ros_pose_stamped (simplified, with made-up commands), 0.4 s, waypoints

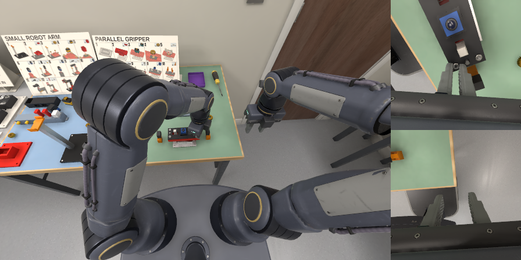R 338 -249 172, 0 0 -100, 0 -100 0, 40. L 384 -45 77, 0 1 -100, 89 -46 0, 9. Base. Head -4 58. Camera 41 -6 670, 53 -4 -85, -7 -100 0
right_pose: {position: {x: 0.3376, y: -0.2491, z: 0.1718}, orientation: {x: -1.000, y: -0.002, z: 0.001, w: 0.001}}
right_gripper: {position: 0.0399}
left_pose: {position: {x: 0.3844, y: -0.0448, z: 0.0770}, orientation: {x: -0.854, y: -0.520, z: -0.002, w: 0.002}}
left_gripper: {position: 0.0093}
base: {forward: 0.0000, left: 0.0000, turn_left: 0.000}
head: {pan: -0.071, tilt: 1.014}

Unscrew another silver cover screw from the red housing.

right_pose: {position: {x: 0.3374, y: -0.2487, z: 0.1720}, orientation: {x: -1.000, y: -0.002, z: 0.000, w: 0.001}}
left_pose: {position: {x: 0.3835, y: -0.0451, z: 0.0772}, orientation: {x: -0.856, y: -0.517, z: -0.001, w: 0.002}}
left_gripper: {position: 0.0243}
base: {forward: -0.0001, left: -0.0004, turn_left: 0.000}
